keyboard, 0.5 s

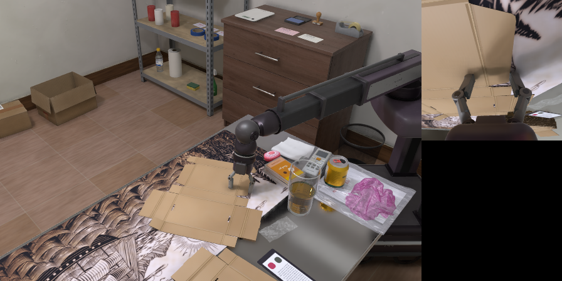R 92 833 917, -8 97 -21, 95 1 -31, 53. Camera 844, 0 58 82, 100 0 0

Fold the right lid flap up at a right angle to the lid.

> a3 r4 w2 k5 l8 x8
